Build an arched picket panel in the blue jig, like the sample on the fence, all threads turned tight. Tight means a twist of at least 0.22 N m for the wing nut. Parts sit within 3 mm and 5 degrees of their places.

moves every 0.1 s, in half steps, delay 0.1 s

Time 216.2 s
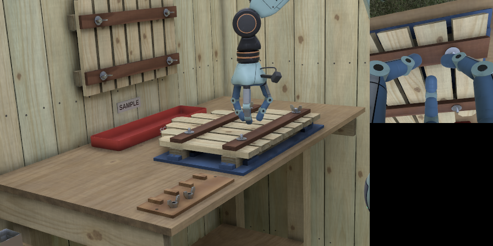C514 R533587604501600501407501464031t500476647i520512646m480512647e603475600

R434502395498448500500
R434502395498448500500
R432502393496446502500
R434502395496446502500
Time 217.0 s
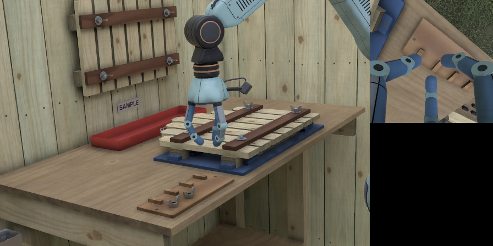C514 R504587557500600501461501408031t500476647i520512646m480512647e576487585

R441540408498452500500
R455558429498462500500
R470568452498476502500
R484560475498488502500
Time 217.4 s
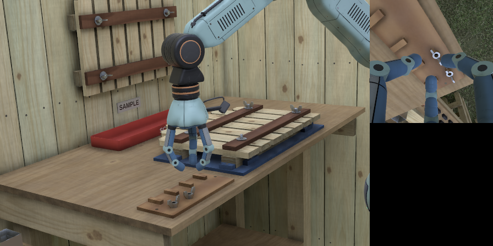C514 R494598541501600500488500401031t500476647i520512646m480512647e564499575

R493546490
R498526498500498502500
hold
hold
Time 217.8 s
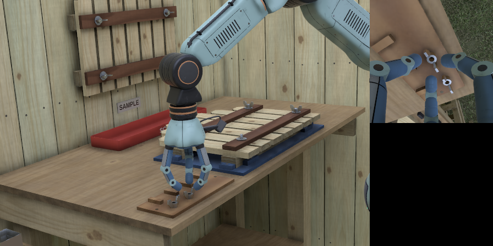C514 R493605539500600500491500400031t500476647i520512646m480512647e561502574

hold
R500512500
R500524500
R500528500500498500500
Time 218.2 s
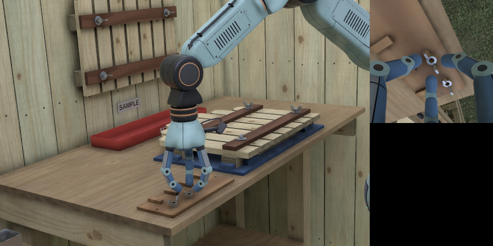C514 R493607539500600500491500400031t500476647i520512646m480512647e561503573

R500522500t500506500i496498500m505498500
R502514500
R500506500t500506500i496498500m505497500
Rt500506500i496498500m505497500
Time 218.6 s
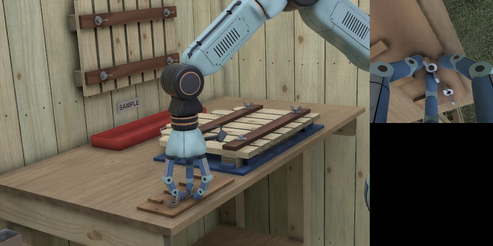C514 R493610539500600500492500400022t500482647i517510646m484510647e560504573

Rt500506500i496498500m505497500
Rt500506500i496497500m505497500
Ri498499500m505497500
Rt500500499i501500500m505497500
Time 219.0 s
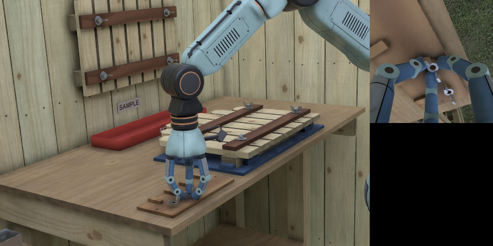C514 R493610540500600500492500400014t500487648i515509647m488507647e560504573

Rt500503499i497498499m502499499
R502504500t500507497i492495496m506497496
Rt500511495i487492493m510495493
Rt500512494i486491492m513493492
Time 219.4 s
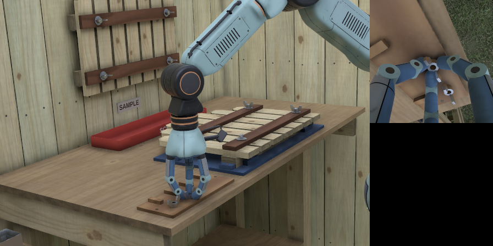C514 R493610539500600500492500400011t500488647i514509647m489506646e560504573

R500500500
R500482500
R498458502t500510495
R499434514
